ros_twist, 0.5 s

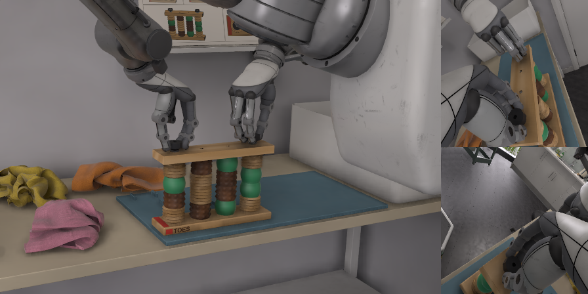R 578 -27 982, 0 0 -100, -40 92 0, 22, tips 15 32 134, 26 69 135, 7 71 135, -11 46 60. L 579 144 981, 1 0 -100, -35 94 -1, 22, tips 16 -32 134, 26 -70 136, 7 -71 135, -11 -46 60. Base. Camera -527 632 1288, 86 -45 -25, -46 -89 3

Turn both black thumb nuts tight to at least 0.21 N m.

right_twist: {linear: {x: -0.001, y: 0.002, z: 0.000}, angular: {x: 0.00, y: 0.01, z: -1.13}}
right_gripper: {position: 0.007}
right_thumb: {thumb_x: 0.000, thumb_y: -0.002, thumb_z: 0.001}
right_index: {index_x: 0.000, index_y: 0.000, index_z: 0.000}
right_middle: {middle_x: 0.000, middle_y: 0.000, middle_z: 0.000}
right_ring: {ring_x: 0.000, ring_y: 0.000, ring_z: 0.000}
left_twist: {linear: {x: -0.001, y: -0.002, z: -0.002}, angular: {x: 0.01, y: 0.00, z: -1.12}}
left_gripper: {position: 0.007}
left_thumb: {thumb_x: 0.000, thumb_y: 0.000, thumb_z: -0.002}
left_index: {index_x: 0.000, index_y: 0.000, index_z: 0.000}
left_middle: {middle_x: 0.000, middle_y: 0.001, middle_z: -0.002}
left_ring: {ring_x: 0.000, ring_y: 0.000, ring_z: 0.000}
cmd_vel: {linear: {x: 0.000, y: 0.000}, angular: {z: 0.000}}
